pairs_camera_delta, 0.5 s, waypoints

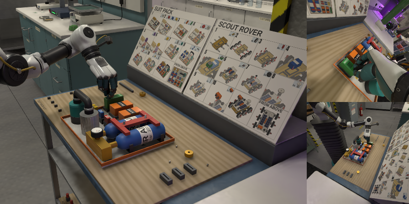R -164 -31 1201, 0 91 41, 74 28 -62, 5, tips 14 35 124, 24 55 126, 7 56 125, -10 42 56, -22 42 51. Base. Camera 535, 0 -91 -42

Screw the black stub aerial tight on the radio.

position x=+0 y=-1 z=+0 rotation rx=+0.0 ry=+10.9 rz=+5.0 grip=-5 thumb thumb_x=+4 thumb_y=+13 thumb_z=-4 index index_x=-1 index_y=-8 index_z=-3 middle middle_x=-1 middle_y=-7 middle_z=-3 ring ring_x=+0 ring_y=+0 ring_z=+0 little little_x=+0 little_y=+0 little_z=+0 | base forward=+0 left=+0 turn_left=+0.0
